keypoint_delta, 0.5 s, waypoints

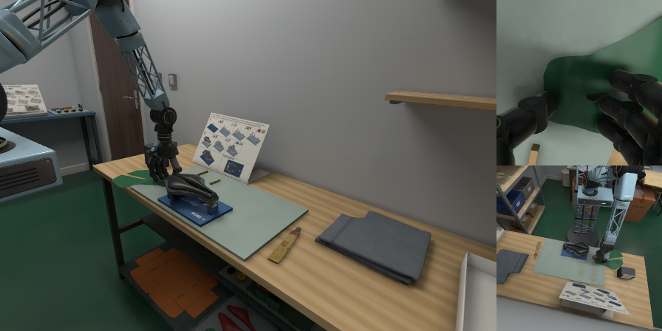R -348 476 1061, -1 100 0, -88 -1 48, 44, tips 0 -34 176, 30 39 178, 0 33 178, -30 33 178. Base. Camera 514, 1 36 93, 100 -4 0

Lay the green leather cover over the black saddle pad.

R500506499497499503505499499t500501501i500492500m500498500r500498500 B500500500
